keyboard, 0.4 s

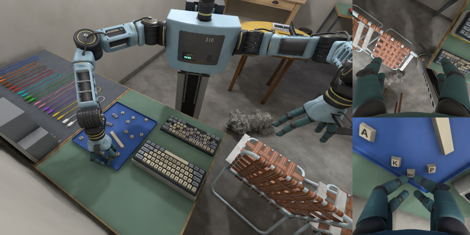R -264 654 296, 5 97 -25, 98 0 18, 9, tips 18 -13 131, 19 13 131, -19 13 131, -19 -13 131. L 415 389 286, 0 100 0, -99 0 13, 112, tips 19 66 131, 19 -66 131, -19 -66 131, -19 66 131. Base. Camera 688, 4 77 64, 100 -6 0

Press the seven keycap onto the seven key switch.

R> f1 x9 thumb 0 4 0 index 0 -5 0 middle 0 -5 0 ring 0 5 0
